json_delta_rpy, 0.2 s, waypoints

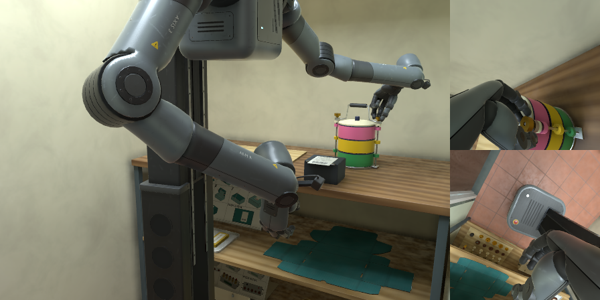R 190 -6 886, 14 92 -36, -29 -31 -91, 35, tips 17 21 124, 26 72 125, 6 73 124, -15 73 121. L 383 721 1046, -28 -12 -95, 40 -92 0, 28, tips 17 -25 124, 25 -69 125, 6 -69 125, -13 -40 66. Base. Camera 356 -883 1244, -35 91 -21, 93 36 -1

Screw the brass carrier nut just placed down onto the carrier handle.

{"right": {"position": {"x": 0.3, "y": -0.2, "z": -0.1}, "thumb": {"thumb_x": 0.0, "thumb_y": -0.3, "thumb_z": 0.0}, "index": {"index_x": -0.1, "index_y": 0.2, "index_z": 0.0}, "middle": {"middle_x": 0.0, "middle_y": 0.1, "middle_z": 0.0}, "ring": {"ring_x": -0.4, "ring_y": -0.1, "ring_z": 0.0}}, "left": {"position": {"x": 0.2, "y": 0.1, "z": 0.8}, "rotation": {"roll": -0.3, "pitch": -0.4, "yaw": -0.5}, "grip": 0.21, "thumb": {"thumb_x": 0.0, "thumb_y": -6.0, "thumb_z": 0.0}, "index": {"index_x": -1.0, "index_y": 6.0, "index_z": 0.0}, "middle": {"middle_x": 0.0, "middle_y": 6.0, "middle_z": 0.0}, "ring": {"ring_x": -0.1, "ring_y": 0.0, "ring_z": -0.7}}}
